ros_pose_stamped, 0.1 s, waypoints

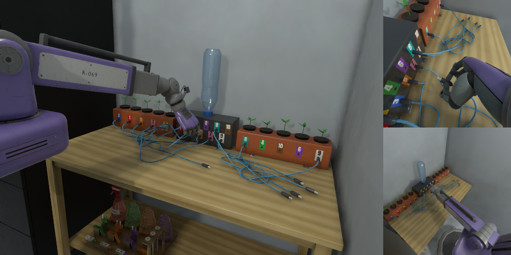R 675 -222 87, 47 18 -86, -26 -91 -33, 0, tips 19 37 105, 20 57 103, 7 32 70, -7 28 63, -17 31 56. Base. Camera -315 -615 444, 89 35 -30, 38 -92 5
pose: {position: {x: 0.6747, y: -0.2224, z: 0.0874}, orientation: {x: -0.951, y: 0.167, z: -0.226, w: 0.132}}
gripper: {position: 0.0000}
thumb: {thumb_x: 0.0188, thumb_y: 0.0366, thumb_z: 0.1048}
index: {index_x: 0.0203, index_y: 0.0566, index_z: 0.1031}
middle: {middle_x: 0.0066, middle_y: 0.0325, middle_z: 0.0696}
ring: {ring_x: -0.0073, ring_y: 0.0284, ring_z: 0.0629}
little: {little_x: -0.0171, little_y: 0.0307, little_z: 0.0563}
base: {forward: 0.0000, left: 0.0000, turn_left: 0.000}

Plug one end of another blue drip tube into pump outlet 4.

pose: {position: {x: 0.7021, y: -0.2003, z: 0.0863}, orientation: {x: -0.959, y: 0.089, z: -0.214, w: 0.164}}
thumb: {thumb_x: 0.0209, thumb_y: 0.0502, thumb_z: 0.0958}
index: {index_x: 0.0218, index_y: 0.0440, index_z: 0.0949}
middle: {middle_x: 0.0066, middle_y: 0.0321, middle_z: 0.0700}
ring: {ring_x: -0.0076, ring_y: 0.0287, ring_z: 0.0626}
little: {little_x: -0.0164, little_y: 0.0308, little_z: 0.0561}
base: {forward: 0.0001, left: 0.0008, turn_left: 0.000}
